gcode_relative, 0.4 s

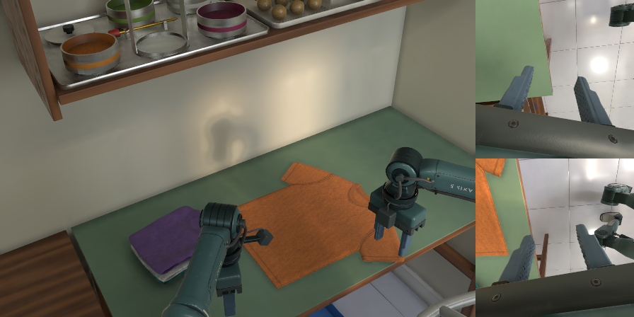R 498 -198 228, 0 0 -100, -97 -25 0, 54. L 519 185 229, 0 0 -100, -97 25 0, 54. Base. Camera -126 419 1075, 74 -31 -59, -41 -91 -4

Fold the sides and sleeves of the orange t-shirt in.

T1 G91 G1 X20.9 Y3.1 Z-1.8 A0.0 B-0.1 C-11.0 S51.1
T2 G91 G1 X4.1 Y12.6 Z-3.3 A-0.2 B-0.3 C11.0 S51.0
